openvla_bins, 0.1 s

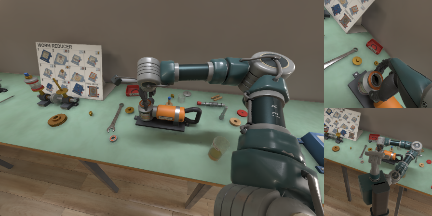R -80 -28 556, -4 74 67, -18 -67 72, 66, tips 15 6 124, 23 87 125, 7 87 125, -10 40 66, -22 39 59. Base. Head -30 42. Camera 1335, 0 -74 -67

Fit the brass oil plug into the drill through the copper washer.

128 128 128 128 128 128 174 128 128 128 128 128 128 128 128 128 128 128 128 128 128 128 128 128 128 128 128
